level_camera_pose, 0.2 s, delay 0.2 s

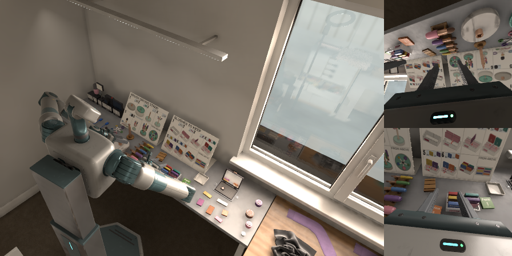R -88 1440 1260, 46 57 68, 81 5 -58, 60. L -373 1376 1399, 63 64 43, -65 14 75, 60. Base. Camera 1560, 6 65 75, 100 -9 0
R478860565546557568581505442060 L407844600563564543435514575060 B500500500

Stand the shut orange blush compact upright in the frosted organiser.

R472864569525589538578505437060
